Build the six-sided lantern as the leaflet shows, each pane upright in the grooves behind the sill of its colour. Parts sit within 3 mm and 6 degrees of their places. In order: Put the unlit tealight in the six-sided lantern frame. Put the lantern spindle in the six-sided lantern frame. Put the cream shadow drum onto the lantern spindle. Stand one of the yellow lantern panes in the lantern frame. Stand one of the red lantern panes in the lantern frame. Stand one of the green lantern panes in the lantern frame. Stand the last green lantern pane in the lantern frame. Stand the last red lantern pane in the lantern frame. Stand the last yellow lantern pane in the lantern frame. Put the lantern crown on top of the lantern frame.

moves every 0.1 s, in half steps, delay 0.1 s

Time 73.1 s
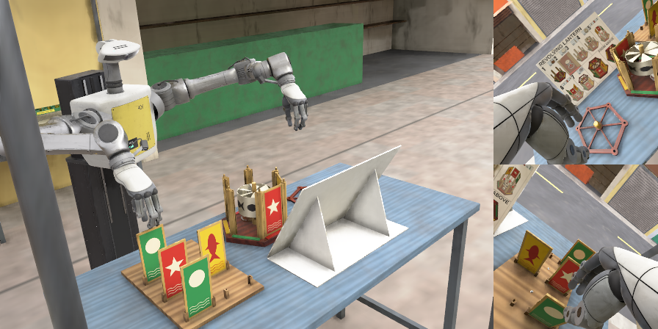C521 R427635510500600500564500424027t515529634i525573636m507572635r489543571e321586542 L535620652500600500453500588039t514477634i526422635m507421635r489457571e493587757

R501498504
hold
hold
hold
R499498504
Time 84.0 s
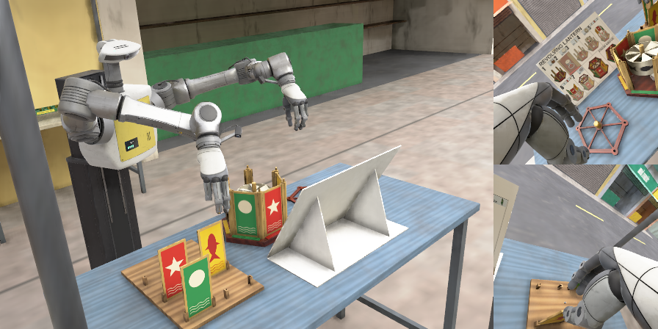C521 R473631510500600498521498402027t515529634i526572636m507572635r489543571e379565551 L535620652500600500453500588039t514477634i526422635m507421635r489457571e493586757

R463508391502460498500e458530473
R463508391500460500500
R461508391500462500500
R464508395500464498500
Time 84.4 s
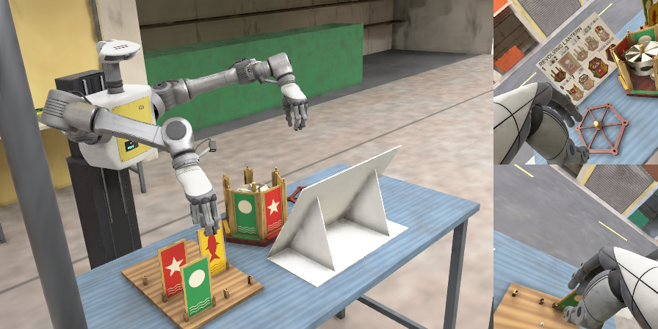C521 R466633490499600499546500411027t515529634i526572636m507572635r489543571e372569547 L535620652500600500453500588039t514477634i526422635m507421635r489457571e493587757

R468508408500468498500
R474506430500474498500
R485502462500486498500
R494500489
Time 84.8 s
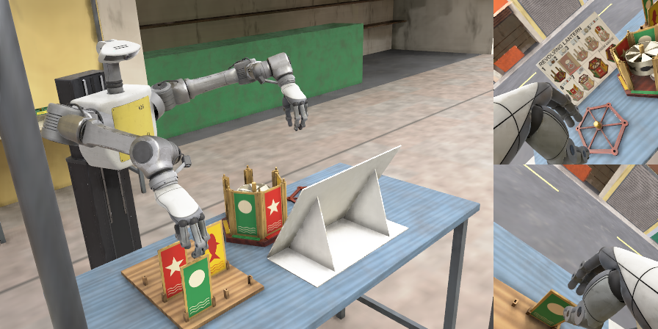C521 R460635471500600501564500423027t515529634i526572636m507572635r489543571e372578544 L535620652500600500453500588039t514477634i526422635m507421635r489457571e493587757

hold
hold
hold
hold
R501496504
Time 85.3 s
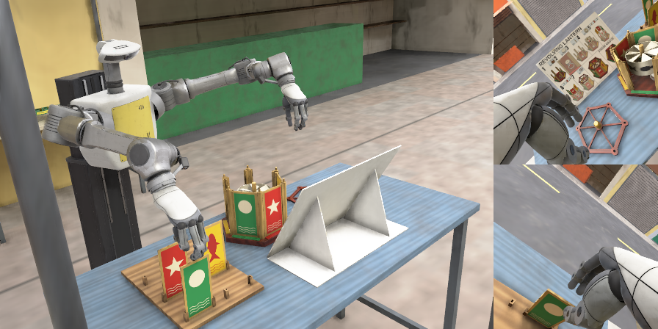C521 R460635471500600500564500423027t515529634i526572636m507572635r489543571e372578544 L535620652500600500453500588039t514477634i526422635m507421635r489457571e493587757

R501494506
hold
hold
hold
R498518502t501504500i500495500m500497500e515508501
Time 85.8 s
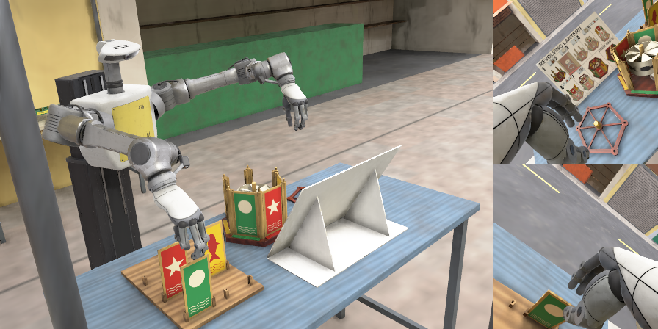C521 R460635471500600500564500423027t515529634i526572636m507572635r489543571e372578544 L535620652500600500453500588039t514477634i526422635m507421635r489457571e493587757

R500536502t501505500i500494500m500495500e520516498
R502544502i500494500m500495500
R500540502t501504500i500493500m500495500
R499526504t501504500i500494499m500495500
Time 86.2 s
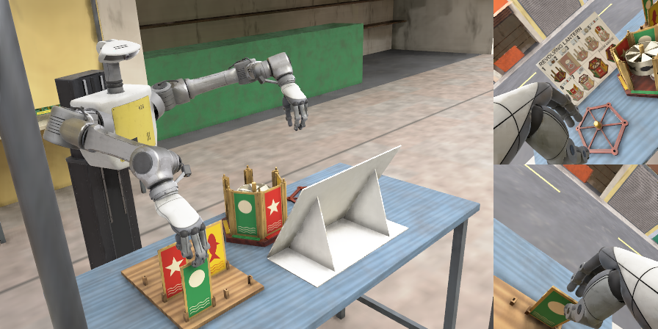C521 R461643471500600500564500423016t516534634i526566636m507567635r489543571e373581543 L535620652500600500453500588039t514477634i526422635m507421635r489457571e493587757

R499512504t501504500i500493499m500495500
R499502504t501504500i500494500m500495500
Rt501504500m500495500
Rt501504500i500496500m500495500
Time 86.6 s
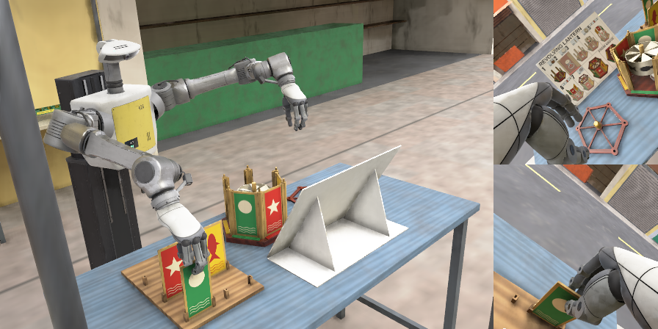C521 R461646471500600500564500423004t517539634i526558636m507561635r489543571e373582543 L535620652500600500453500588039t514477634i526422635m507421635r489457571e493586757

Rt500499500i500498500m500495500
Rt500505498i499496498m500499498
Rt501511496i498494497m500498497r500500497
R496488503t502516495i498494497m500497497
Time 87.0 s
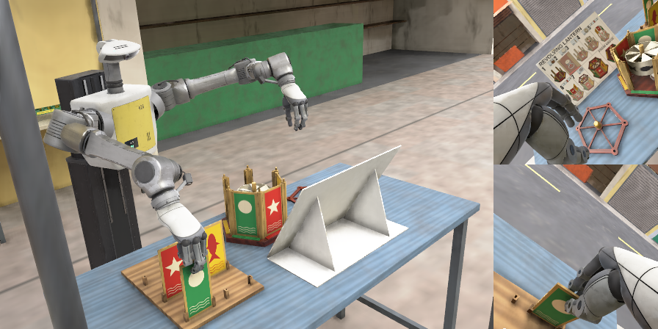C521 R461646471500600500564500423001t517539634i526556636m507557635r489543571e373582543 L535620652500600500453500588039t514477634i526422635m507421635r489457571e493586757

R497476505t501514495i498493497m500496498r500500497
R499462504t501512496r500500497
R499456504t501512496i498492497m499495498r500500497
R499460504t501512496r500501497
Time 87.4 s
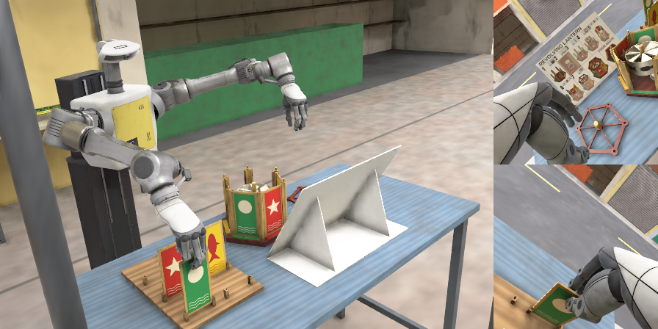C521 R461641471501600500564500423000t517541634i526557635m507558634r489543567e372580544 L535620652500600500453500588039t514477634i526422635m507421635r489457571e493586757

R498466502t501512496r500501497
R498478502500500502500t501512496r500501497
Rt501512496r500501497
Rt501512496m500496498
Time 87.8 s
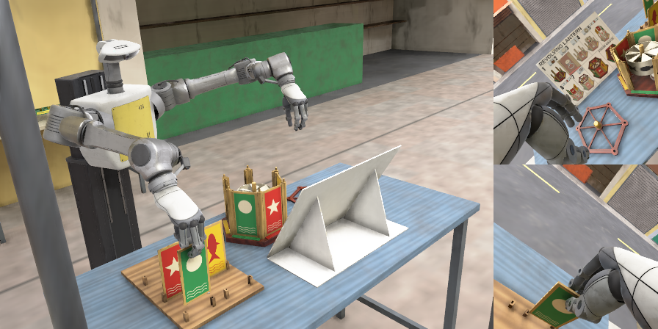C521 R461635471500600500564500423000t517541634i526556635m506558634r489545563e373578544 L535620652500600500453500588039t514477634i526422635m507421635r489457571e493586757

Rt501512496r500501498
Rr500499502
hold
hold
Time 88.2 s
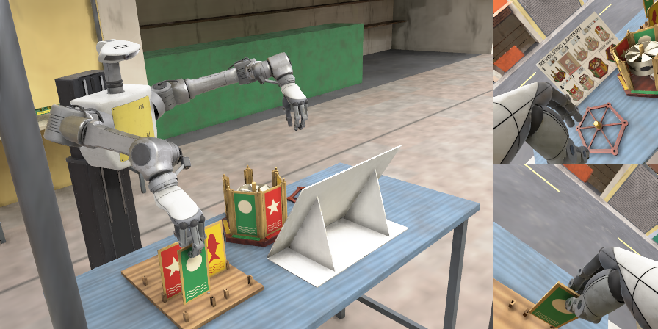C521 R461635471500600500564500423000t517541634i526556635m507558634r489544563e373578544 L535620652500600500453500588039t514477634i526422635m507421635r489457571e493586757

Rr500499502
hold
Rr500499501
Rr500499501
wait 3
R499466504e514490508
R499432506e515476513
